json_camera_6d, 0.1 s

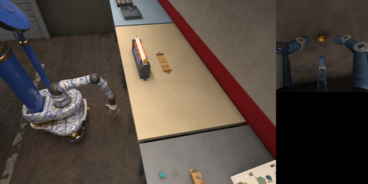R -276 228 1807, -4 66 75, 60 -58 54, 59, tips 0 -38 147, 32 19 146, -32 19 147. Base. Camera 1607, 3 -66 -75
{"arm": {"position": [-0.276, 0.228, 1.807], "rotation": [-0.796, -0.475, 0.377, 0.605, -0.583, 0.542], "gripper": 0.059, "thumb": [0.000, -0.038, 0.147], "index": [0.032, 0.019, 0.146], "middle": [-0.032, 0.019, 0.147]}, "base": [0.000, 0.000, 0.000]}

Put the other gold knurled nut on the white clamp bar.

{"arm": {"position": [-0.283, 0.244, 1.830], "rotation": [-0.684, -0.561, 0.465, 0.728, -0.498, 0.471], "gripper": 0.060, "thumb": [0.000, -0.038, 0.147], "index": [0.033, 0.019, 0.147], "middle": [-0.032, 0.019, 0.147]}, "base": [0.000, 0.000, 0.000]}
